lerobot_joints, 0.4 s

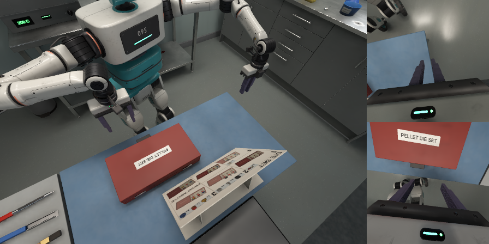R joints 123 78 -111 136 -74 94 -104, 292 -297 192, -5 1 -100, -32 -95 0, 90. L joints 105 37 -122 68 -68 74 3, 568 302 112, -1 -3 -100, 36 93 -4, 24. Torso joints 365. Base. Camera 725 -428 783, -34 43 -83, 76 64 2
{"right_j1.pos": 123.3, "right_j2.pos": 77.9, "right_j3.pos": -111.1, "right_j4.pos": 135.6, "right_j5.pos": -74.4, "right_j6.pos": 94.0, "right_j7.pos": -104.1, "right_grip.pos": 70, "left_j1.pos": 105.1, "left_j2.pos": 37.3, "left_j3.pos": -121.9, "left_j4.pos": 68.4, "left_j5.pos": -67.6, "left_j6.pos": 74.1, "left_j7.pos": 3.0, "left_grip.pos": 19, "t1.pos": 364.9, "forward.pos": 0.0, "left.pos": 0.0, "turn_left.pos": 0.0}

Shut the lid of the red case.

{"done": true}
